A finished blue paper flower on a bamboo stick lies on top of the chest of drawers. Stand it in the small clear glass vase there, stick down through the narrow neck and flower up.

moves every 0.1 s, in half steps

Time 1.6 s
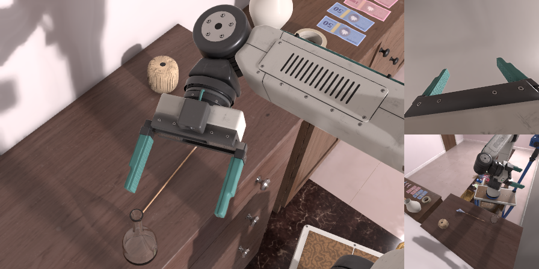C553 R497639331472532410594488467110

R500500500500500500460
R502508509504502499460
R504520525511502501460
R508536545520504502500
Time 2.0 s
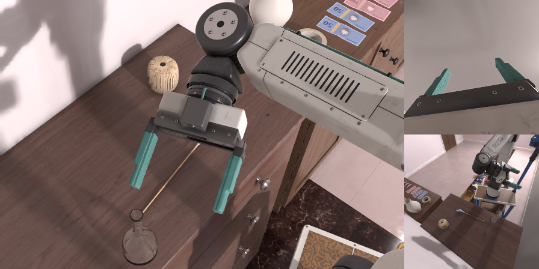C553 R498643335470537412593491465089

R510554567530508502460
R513566580532508502460
R513570587530508502460
R513572587527508502460
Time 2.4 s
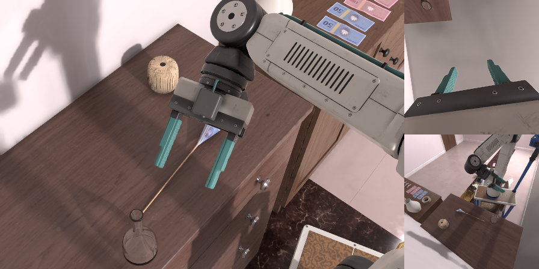C553 R501657353464555424591501458058

R515572586525508503460
R512572585522506502473
R512572585520506502500
R511572584518506503500
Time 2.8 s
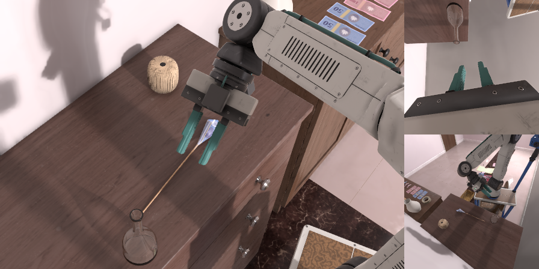C553 R504673371459565436588510454030

R512572582517506505500
R511572581513506507500
R510574579512506506500
R509576578512506506500
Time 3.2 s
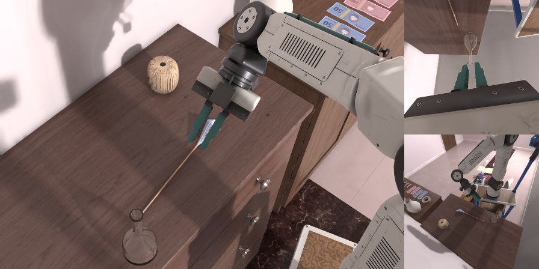C553 R506689389453569444586519452016

R507578576511506507500
R505578573511506507500
R502582570511506507500
R500584564509506508500
